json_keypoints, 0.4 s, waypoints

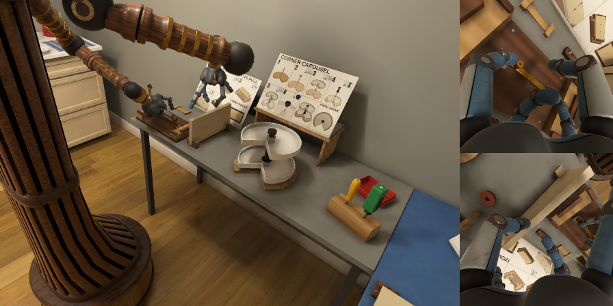R 679 -180 215, 0 1 -100, 1 100 1, 39, tips 0 -30 179, 146 0 157, 0 29 179, -146 0 157. L 589 67 66, 71 0 -71, 71 0 71, 0, tips 0 45 179, 61 0 181, 0 26 113, -62 -1 180. Base. Camera -346 -1081 866, 66 48 -58, 64 -76 9
{"right": {"points": [678.6, -180.9, 334.6, 678.9, -209.7, 214.4, 679.4, -150.3, 214.9], "thumb": [0.0, -29.8, 178.7], "index": [145.8, 0.0, 157.4], "middle": [0.0, 29.2, 178.9], "ring": [-145.8, 0.0, 157.4]}, "left": {"points": [503.6, 67.5, 150.7, 595.6, 67.5, 73.0, 581.5, 67.5, 58.8], "thumb": [0.0, 45.1, 179.3], "index": [60.8, -0.2, 181.0], "middle": [0.0, 25.9, 113.3], "ring": [-61.9, -1.5, 180.0]}, "base": [0.0, 0.0, 0.000]}

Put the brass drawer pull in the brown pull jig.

{"right": {"points": [678.6, -180.8, 334.6, 678.8, -209.6, 214.3, 679.3, -150.0, 214.8], "thumb": [0.0, -29.9, 178.7], "index": [146.0, 0.0, 157.0], "middle": [0.0, 29.6, 179.1], "ring": [-146.0, 0.0, 157.0]}, "left": {"points": [504.7, 67.6, 137.5, 596.5, 69.0, 59.5, 582.3, 68.8, 45.4], "index": [48.4, 0.7, 179.0], "middle": [0.0, 26.2, 113.5], "ring": [-49.7, -0.6, 177.9]}, "base": [0.1, 0.0, 0.000]}
